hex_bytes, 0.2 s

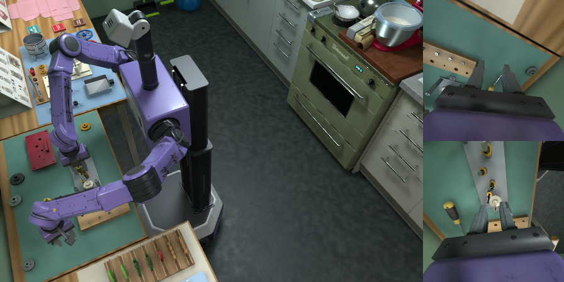R -514 1181 768, 0 100 0, 90 0 44, 28. L -507 1196 489, -3 100 5, -77 1 -64, 40. Base. Camera 1309, 1 79 61, 100 -1 0

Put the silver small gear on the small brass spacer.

A497C87E6800800800B2B7499F98BD7D579F67493D800800800
